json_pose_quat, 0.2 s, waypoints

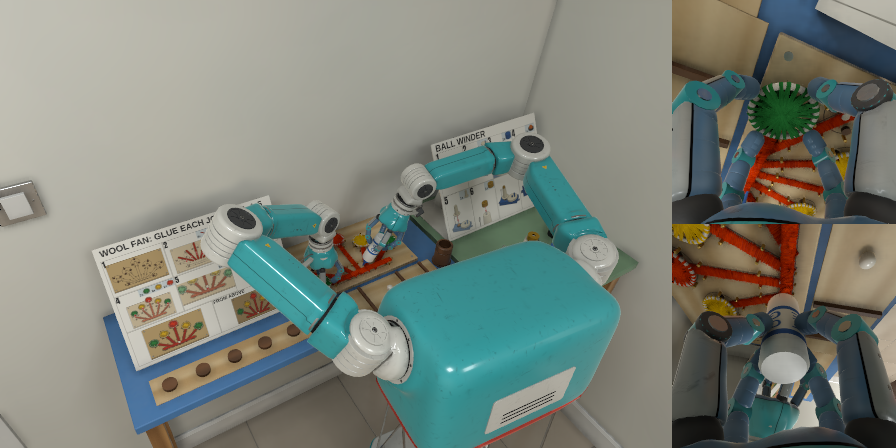R 427 33 922, 11 38 -92, -83 54 12, 26, tips 0 -20 123, 20 0 123, 0 19 123, -20 0 123. L 419 202 855, 0 0 -100, 29 96 0, 51, tips 0 32 123, 32 0 123, 0 -33 123, -32 0 123. Base. Camera -418 555 1834, 69 -32 -65, -41 -91 2
{"right": {"position": [0.427, 0.033, 0.922], "rotation": [0.142, -0.454, 0.867, 0.145], "gripper": 0.026, "thumb": [0.000, -0.020, 0.123], "index": [0.020, 0.000, 0.123], "middle": [0.000, 0.019, 0.123], "ring": [-0.020, 0.000, 0.123]}, "left": {"position": [0.419, 0.202, 0.855], "rotation": [0.001, -0.144, -0.990, 0.002], "gripper": 0.051, "thumb": [0.000, 0.032, 0.123], "index": [0.032, 0.000, 0.123], "middle": [0.000, -0.033, 0.123], "ring": [-0.032, 0.000, 0.123]}, "base": [0.000, 0.000, 0.000]}

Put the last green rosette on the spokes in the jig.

{"right": {"position": [0.427, 0.034, 0.923], "gripper": 0.013, "thumb": [0.000, -0.012, 0.119], "index": [0.004, 0.004, 0.116], "middle": [0.000, 0.001, 0.113], "ring": [-0.003, 0.004, 0.115]}, "left": {"position": [0.468, 0.206, 0.853], "rotation": [0.001, -0.164, -0.987, 0.003], "gripper": 0.037, "thumb": [0.000, 0.031, 0.123], "index": [0.029, 0.000, 0.122], "middle": [0.000, -0.029, 0.122], "ring": [-0.028, 0.000, 0.123]}, "base": [-0.001, 0.000, 0.000]}
